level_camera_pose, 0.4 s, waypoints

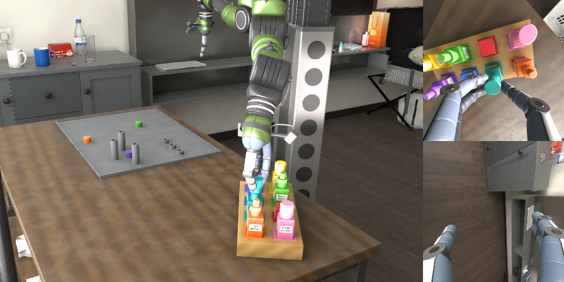R -66 349 2175, -33 77 54, -40 -63 66, 126, tips 0 -75 146, 12 74 147, -12 74 147. L 106 447 921, 3 100 4, -41 5 -91, 18, tips 0 18 145, 12 -17 147, -12 -17 147. Base. Camera 574, 1 36 93, 100 -2 0
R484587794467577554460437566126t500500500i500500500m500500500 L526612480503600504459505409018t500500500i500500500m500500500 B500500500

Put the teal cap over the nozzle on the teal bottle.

L526615480503600504459505409003t500490497i500511496m500508497
